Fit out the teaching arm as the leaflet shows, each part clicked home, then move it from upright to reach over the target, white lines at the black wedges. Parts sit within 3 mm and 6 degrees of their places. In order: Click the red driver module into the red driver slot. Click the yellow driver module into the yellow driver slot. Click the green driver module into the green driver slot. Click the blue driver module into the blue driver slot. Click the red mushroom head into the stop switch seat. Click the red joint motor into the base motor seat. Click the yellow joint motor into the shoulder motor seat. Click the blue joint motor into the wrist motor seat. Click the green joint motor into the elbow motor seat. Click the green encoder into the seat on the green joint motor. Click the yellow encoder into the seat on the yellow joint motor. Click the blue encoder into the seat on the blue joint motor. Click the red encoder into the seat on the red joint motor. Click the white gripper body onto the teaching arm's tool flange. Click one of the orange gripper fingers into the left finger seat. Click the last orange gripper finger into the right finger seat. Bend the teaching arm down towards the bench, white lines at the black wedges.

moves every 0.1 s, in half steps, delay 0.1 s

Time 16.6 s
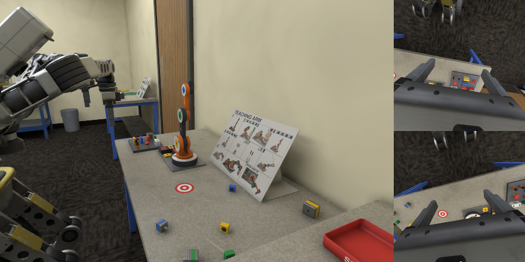C518 R410564478500600500462500593110e414511406 L361555536500600500462500592110e295504564

hold
L500502502500498500500
L499506514500494498500
L497514532500484498500
L493526551502474496500
L488540565502464496500
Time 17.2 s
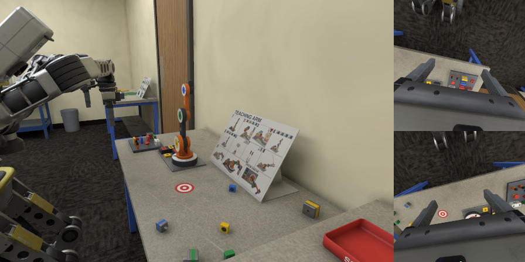C518 R411564478500600500462500593110e414511406 L361558540501600500454500589110e292509566

L485554574502458496500
L481568574500454498500
L479580568500454500500
L479590556500456502500
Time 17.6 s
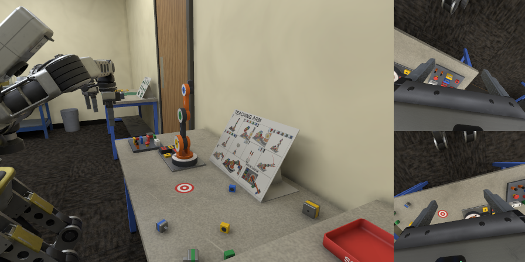C518 R410564478500600500462500593110e414511406 L357570556504600501429502570110e285527571

L482592542498458502500
L487590527498462502500
Re500500498 L491580515500470504500e494578499
L494566505500478504500e502562498
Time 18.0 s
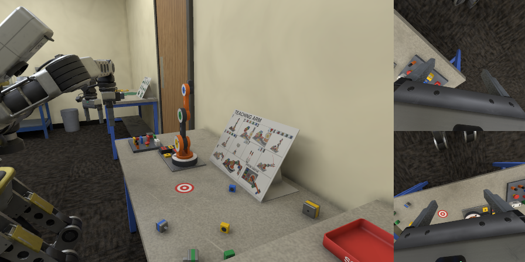C518 R410564478500600500462500593110e414511406 L354590564502600500412501547110e282547572

L498546500500484502500e500550496
L498530498500490502500e498532496
Le502510500
L500502500
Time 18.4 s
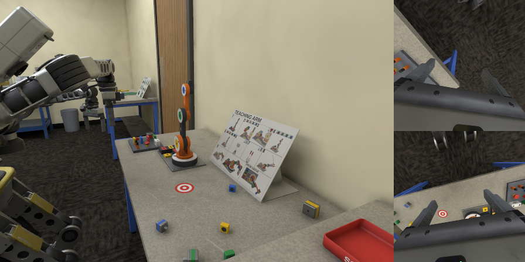C518 R410564478500600500462500593110e414511406 L353599564500600500407500537110e283554572

hold
hold
R479500492 L500482500
R458500482 L500464500
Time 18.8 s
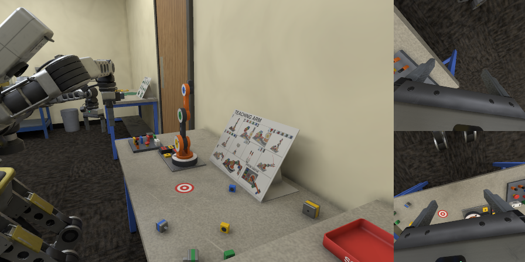C518 R410564478500600500462500593110e414511406 L353598564500600500407500537110e283553572

R446498477 L498452498e502460504
R448500479 L500456500e494442505
R467500487 L500472500e494454501
Le496480498
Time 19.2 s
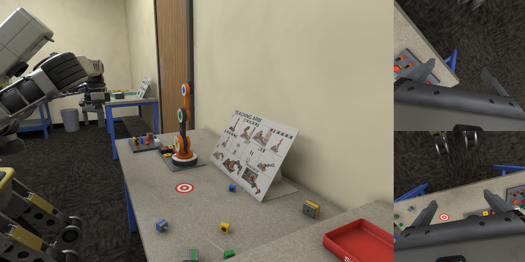C518 R399564474500600500462500593110e414509403 L353589564500600501407500537110e282543573

hold
R502500500
B500500499
B504500492
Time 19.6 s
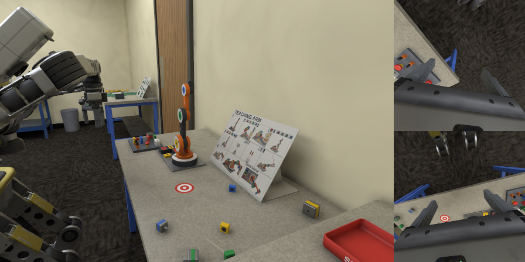C518 R399564474500600500462500593110e414509403 L353589564500600500407500537110e282543573

B511500479
L504500500e498484498 B519499464
Re500498498 Le500478500 B526499450
R502502498 B532498440
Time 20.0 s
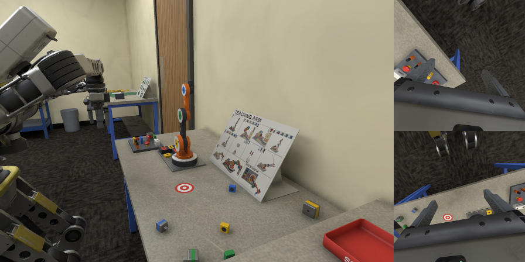C518 R406563469500600500470500595110e416508396 L368588562500600500410500544110e302540577

L502502500 B536498432
B538498428
R500500498 B538498427
B536497430
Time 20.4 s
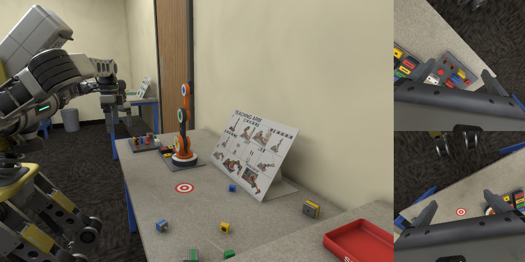C518 R424564454500600500490500599110e418509380 L406589554500600500421500562110e345539582

B533498437
B528498446
B521499458
B514499471
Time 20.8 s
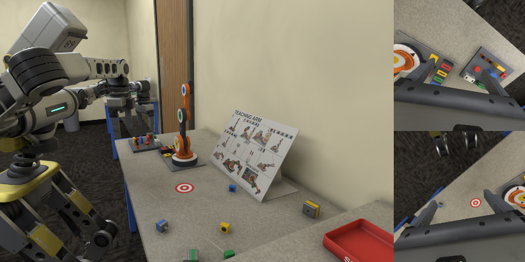C518 R437564438500600500508500600110e418509367 L437589539500600500434499575110e379539578

R498498502 L498500500 B507500487
L496500502 B502500501
B502500514
L500500500 B505500525
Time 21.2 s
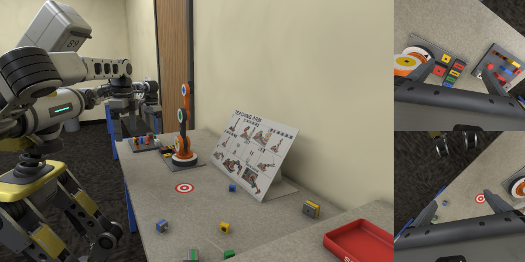C518 R439564435500600500511500599110e419509367 L441589537500600500436500577110e382543578

L502500500 B509501535
B511501545
R500500504 L498500502 B513501554
B515500562
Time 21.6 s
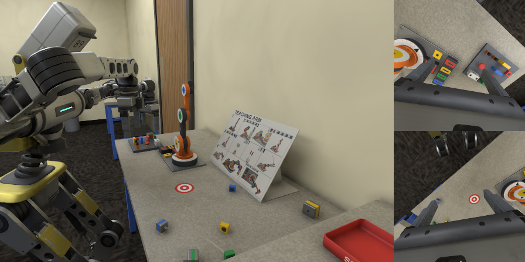C518 R444564446500600500499500600110e434509376 L435589546500600500428500569110e370544581

B516501568
B517501573
B518501577
B518501579
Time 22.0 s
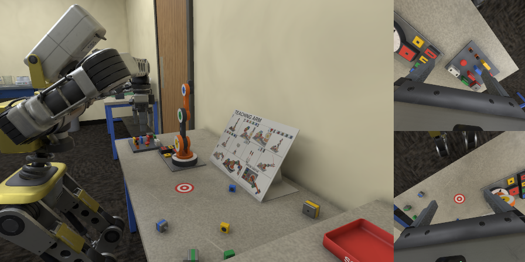C518 R450564465500600500478500598110e455509396 L420588561500600500415500552110e349545582

L498500500500498500500 B518502580
B518502579
B518501576
L500500500 B517501572
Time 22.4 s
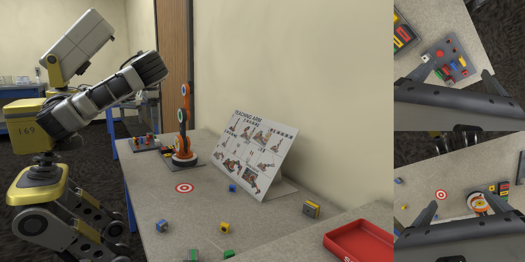C518 R452564488500600500456500590110e473509422 L399589575500600500405500530110e326548577

L500500500 B515501566
B513501559
L500500500 B511500550
B510500541
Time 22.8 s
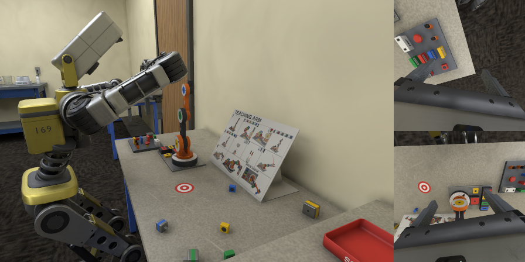C518 R449564506500600500440500580110e482509444 L381589581500600500401500511110e310547570

B507500531
L502500500 B505500521
R500500498 L502500500500502500500 B502500510
hold
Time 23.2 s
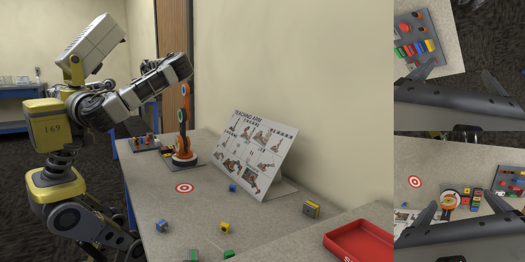C518 R447564514500600500433500574110e485509453 L373589583500600500400500503110e304544567

hold
hold
hold
L501502486493506495460
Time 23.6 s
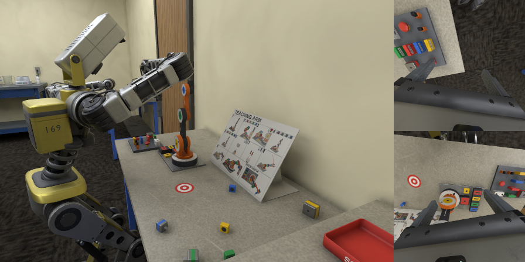C518 R447564514500600500433500574110e485509452 L373589583500600500400500504110e304544567

L501504474487512489460
L499506470485514487460
L513508467482520484489e499542488
L535516464480530478500
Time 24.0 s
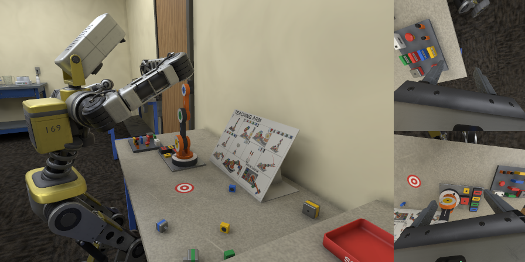C518 R447564514500600500433500574110e485509452 L374589578508599491401509512060e304561565

L553522469480538480500
L562520474486540483500e524488524
L564520478490538485500e547524526
L574524481496544484500e575564525
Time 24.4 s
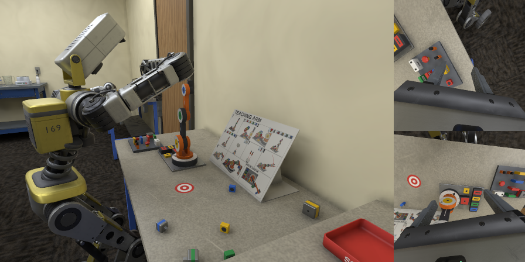C518 R447564514500600500433500574110e485509452 L385594571516596475410525536060e310562569

L583528488503550488500e591556529
L584530500509550493500e592530531
L580528516518548498500e590506531
L572528537524546502500e585492528
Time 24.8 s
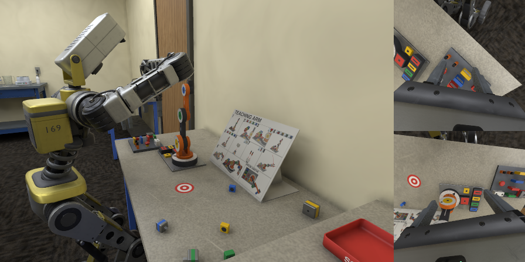C518 R447564514500600500433500574110e485509452 L402600570513595473431528566060e330570575

L566528556528542503500e581486522
L564530574531536507500e576480519
L560534578531530507500e570476515
L544540564525520506500e551486507
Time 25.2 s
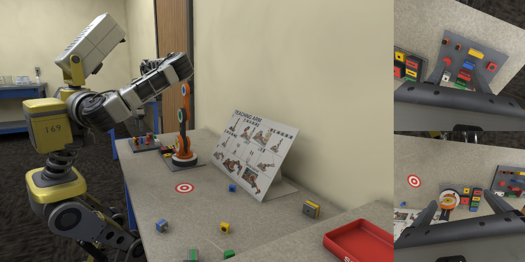C518 R447564514500600500433500574110e485509452 L417606582502599490454510588060e347566580

L526540542516510502500
L510526519
hold
L498502502
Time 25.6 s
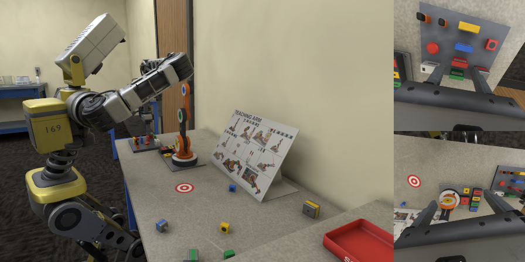C518 R447564514500600500433500574110e485509452 L422612589500600500460500592060e351566579

hold
L500506502
L500524500
L500542500
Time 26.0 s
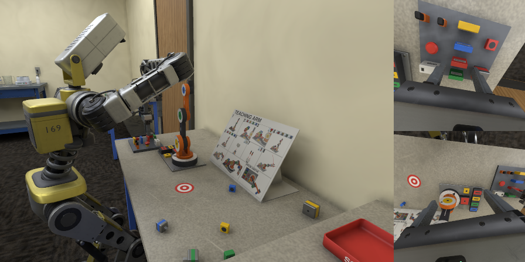C518 R447564514500600500433500574110e485509452 L422613590500600500460500592060e351567579

L500544500
L500534500
L500518498
L500506500
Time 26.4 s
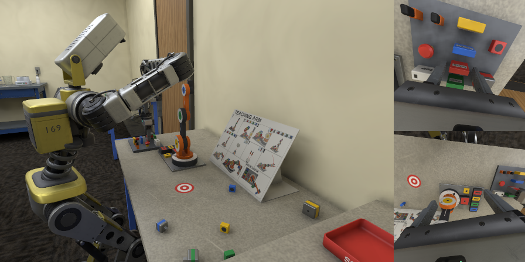C518 R447564514500600500433500574110e485509452 L422622590500600500460500592060e351570578

hold
hold
L500498500500498502460
L500498500500498502460
L500500500502500500460
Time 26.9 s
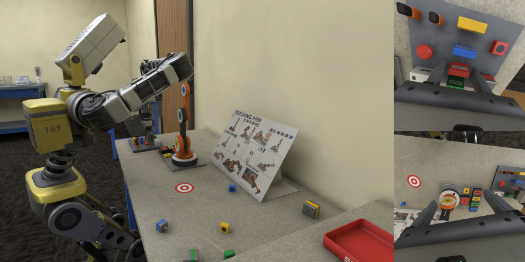C518 R447564514500600500433500574110e485509452 L422622590500600500459500591041e351570578

L500500500502500500490
L500500500500500500490
L500500500498500500490
L500496500
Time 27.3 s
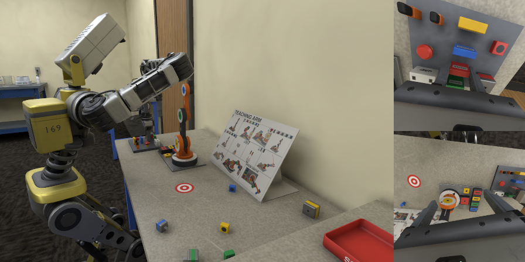C518 R447564514500600500433500574110e485509452 L422622590500600500459500591041e351570578

L500484500
L502470498
L509458489
L520450474
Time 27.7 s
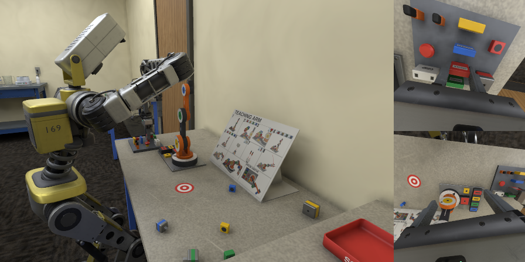C518 R447564514500600500433500574110e485509452 L422617589500600500459500591041e352568579

L539448448
L553452428e554482501
L564460415e564466502
L568472411e572470495
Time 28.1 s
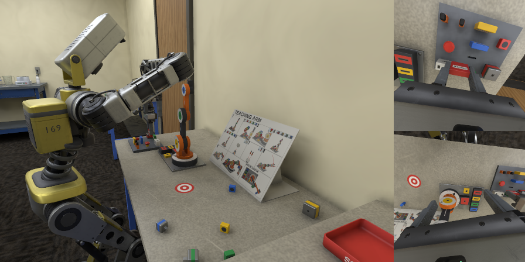C518 R447564514500600500433500574110e485509452 L431607577500600500459500591041e362563579

L569488407e579492482
L567502407
L562514416
L553526428
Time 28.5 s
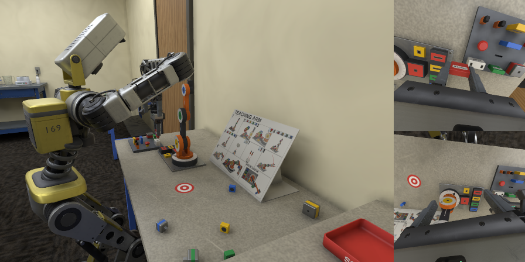C518 R447564514500600500433500574110e485509452 L446605558499600500459500591041e379563574

L536536454
L516536478
L505522493
hold
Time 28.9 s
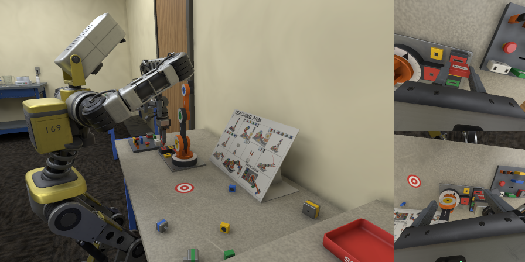C518 R447564514500600500433500574110e485509452 L452612549500600500459500591041e384566571

hold
L500500500
L500502500
L502508498
L502510498
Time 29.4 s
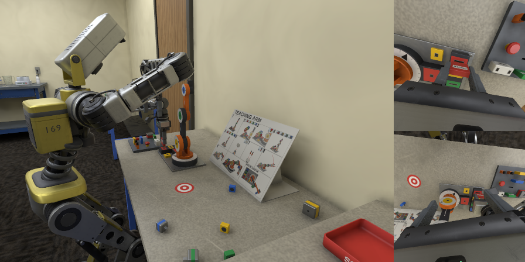C518 R447564514500600500433500574110e485509452 L452613549500600500459500591041e384566570

L500510500
L500510500
L500512500
L500512500
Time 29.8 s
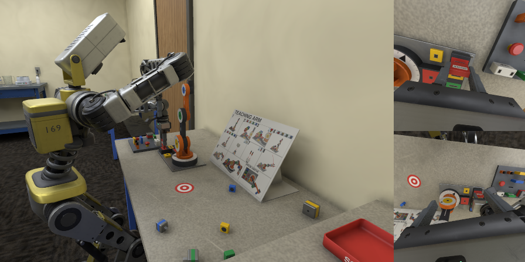C518 R447564514500600500433500574110e485509452 L453615549500600500459500591041e384567570

L500514500
L500516500
L500516500
L498520500500500502500
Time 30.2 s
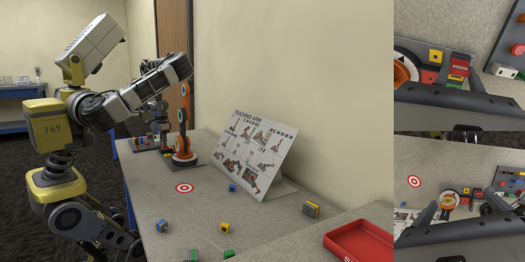C518 R447564514500600500433500574110e485509452 L453616549500600500459500591041e384567570

L498522500
L496522500498500502500
L496520498
L494524499
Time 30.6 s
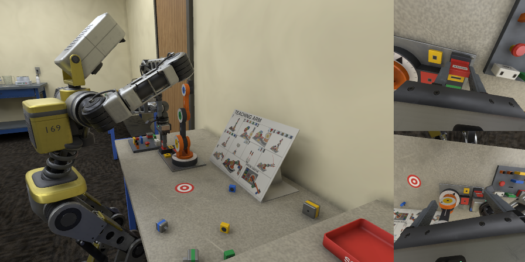C518 R447564514500600500433500574110e485509452 L453617549500600500459500591041e384568570

L494528499
L494530499498500504500
hold
hold
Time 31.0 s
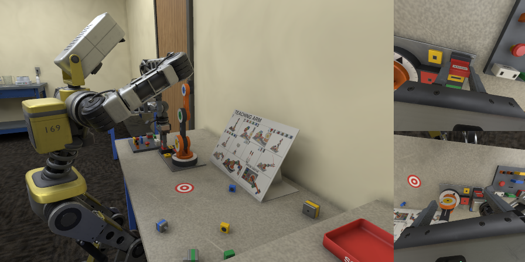C518 R447564513500600500433500574110e485509452 L453617549500600500459500591041e384568570

L498512500500500502500
L500498500500500500500
L502494500500500498500
hold
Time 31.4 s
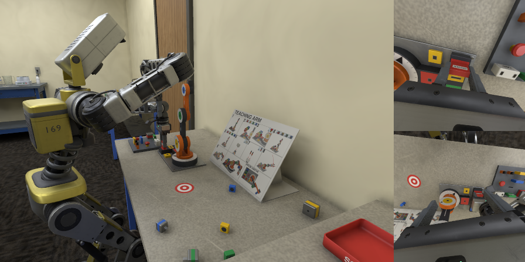C518 R447564514500600500433500574110e485509452 L453617549500600500460500591041e384568570

hold
hold
L500500500500500500500
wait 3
L500500500500500500519
hold
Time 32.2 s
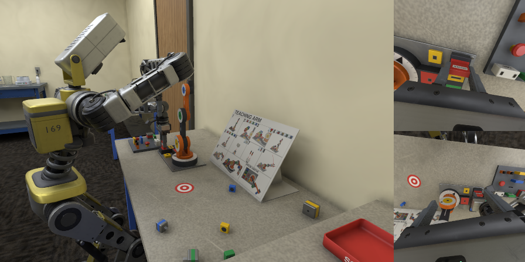C518 R447564514500600500433500574110e485509452 L453617549500600500460500591041e384568570

hold
hold
L498500500
L490478501
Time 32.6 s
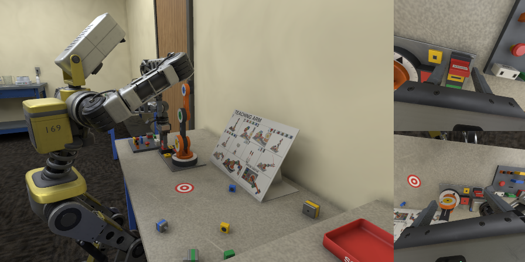C518 R447564514500600500433500574110e485509452 L452617549500600500460500591060e384568570

L478452500
L444454507
L407476515
L389494537500500500500
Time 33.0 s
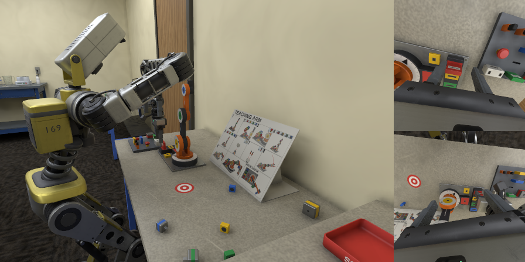C518 R447564514500600500433500574110e485509452 L441609550500600500460500591060e374565576

L391498559
L399500576
L404500584
L408502587
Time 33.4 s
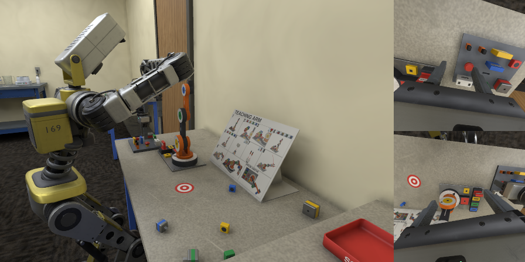C518 R447564514500600500433500574110e485509452 L419608565501600500460500591060e349562581

L412506585
L430516569
L453526549
L476522526
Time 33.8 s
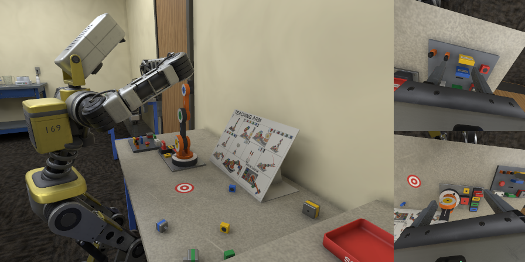C518 R447564514500600500433500574110e485509452 L404611580500600500460500591060e332558579

L491510509
hold
hold
L500522500
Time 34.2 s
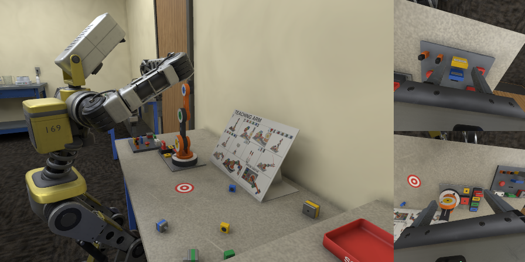C518 R447564514500600500433500574110e485509452 L403613581500600500460500591060e331558579

L500542500
L498546500
L500534502
L500518500
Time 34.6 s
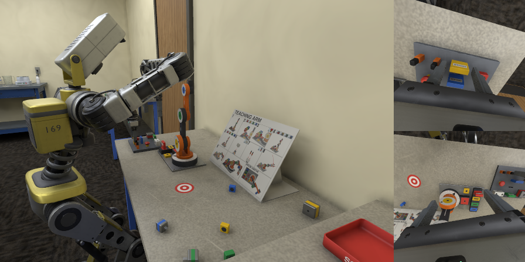C518 R447564514500600500433500574110e485509452 L403621581500600500460500591060e331561578

hold
hold
hold
L500500500500500500460
L500500500500500500460
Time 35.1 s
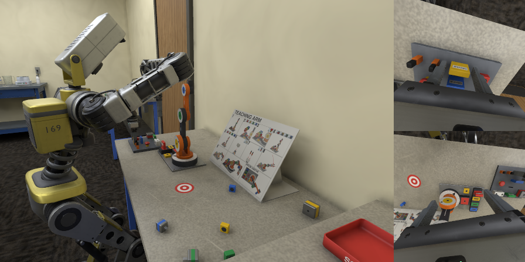C518 R447564514500600500433500574110e485509452 L403622581500600500460500591051e331561578

L500500500500500500460
L500500500500500500490
L500500500500500500490
L500500500500500500490
L500492500
L500476500
L506458499
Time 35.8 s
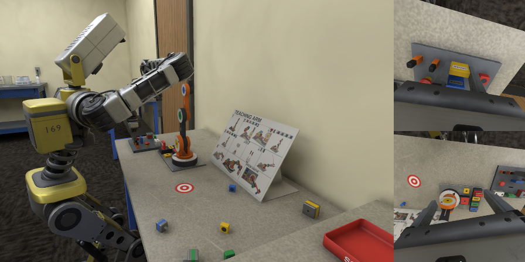C518 R447564514500600500433500574110e485509452 L403621581500600500460500591041e331560579

L515444492
L538440482
L569442467
L596454456
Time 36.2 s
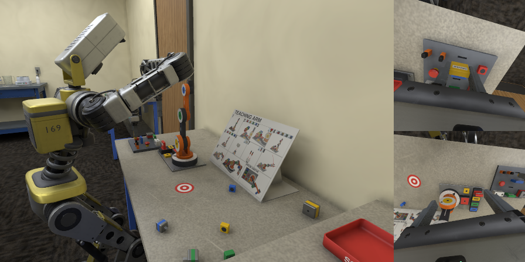C518 R447564514500600500433500574110e485509452 L408609578500600500460500591041e339559581

L608468449
L611480447
L613486447
L613492447
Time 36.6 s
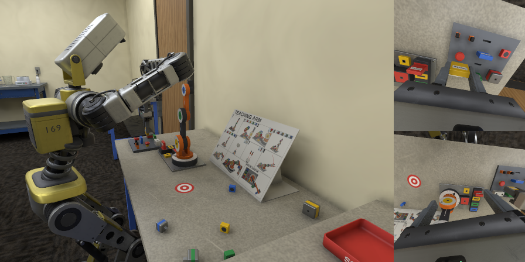C518 R447564514500600500433500574110e485509452 L432602568500600500460500591041e365561579

L613498445
L606510449
L594530455
L571544467
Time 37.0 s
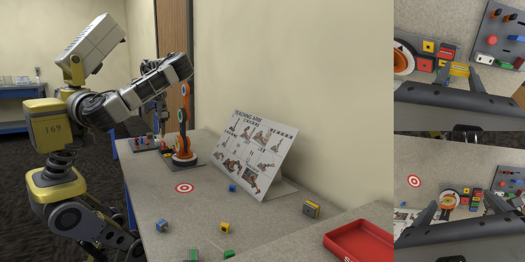C518 R447564514500600500433500574110e485509452 L455603556499600500459500591041e388560570

L539552484
L514542497
L502522500
hold
